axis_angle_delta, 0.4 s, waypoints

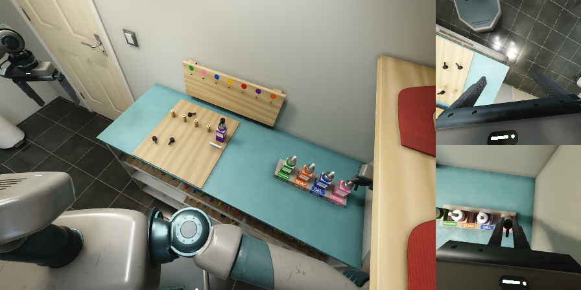R 233 -908 184, 33 -23 -92, -56 -83 0, 23. L 640 289 307, 0 0 -100, 0 100 0, 128. Base. Camera -26 -279 894, 56 -9 -82, -11 -99 4

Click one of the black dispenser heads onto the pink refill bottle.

right position: 0.1 0.2 0.0; rotation: 0.93 0.22 -0.28 0.2; gripper: 0.0
left position: 0.0 0.0 0.0; rotation: -0.63 -0.77 -0.01 0.1
base: 0.0 0.0 0.0
